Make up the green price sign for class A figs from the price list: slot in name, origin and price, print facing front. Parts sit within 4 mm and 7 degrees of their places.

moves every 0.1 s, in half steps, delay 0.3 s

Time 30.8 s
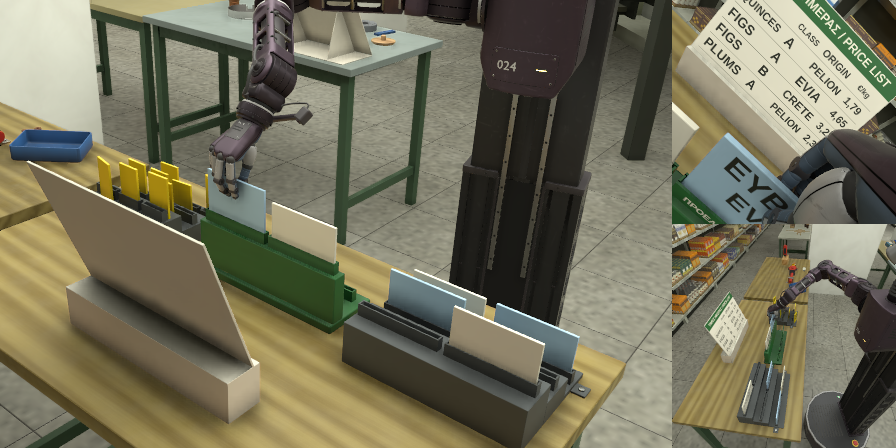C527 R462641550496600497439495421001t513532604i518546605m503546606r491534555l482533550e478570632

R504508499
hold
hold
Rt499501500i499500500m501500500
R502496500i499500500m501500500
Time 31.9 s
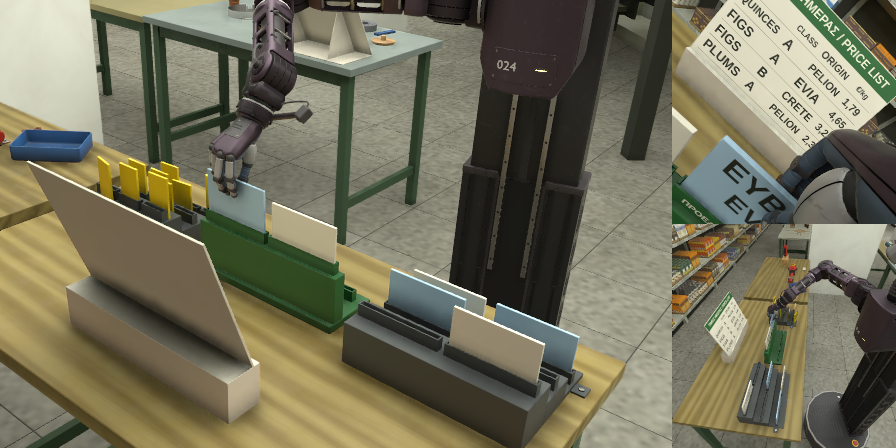C527 R462637550496600497439495421006t512530605i518548606m503548606r491534555l482533550e478569632

R550480568
R541490553
R524496528
hold
hold
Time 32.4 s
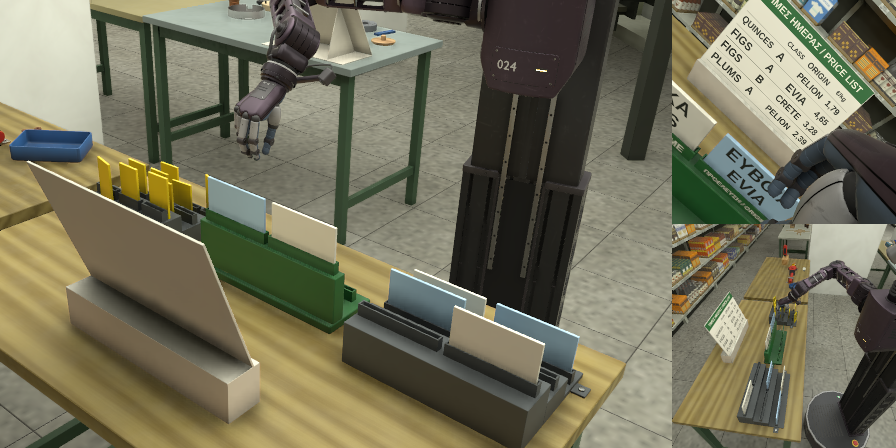C527 R472627565495600497439495421017t512524605i520554606m505554606r491534555l482533550e483571650

hold
hold
hold
B498497500
B494490498
B488480496
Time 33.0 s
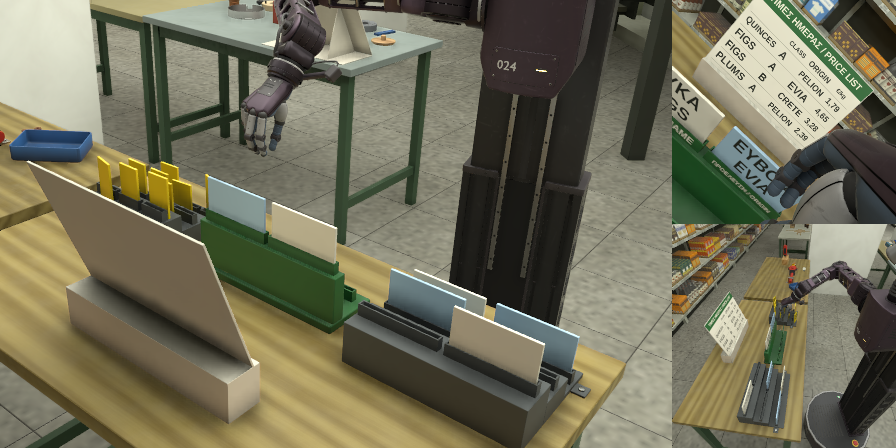C527 R473626567496600497440495421017t512524605i520554606m505554606r491534555l482533550e484572654

B481470495
B475460494
B472454492
B469450491
B468449491
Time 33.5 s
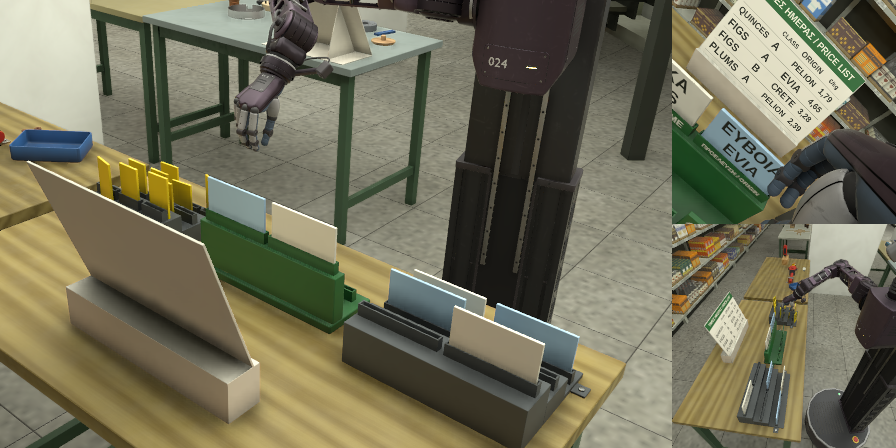C527 R468626575496600498439496421017t512524605i520554606m505554606r491534555l482533550e479572663

B469450491
B471452492
B474458493
B478465494
B484474495
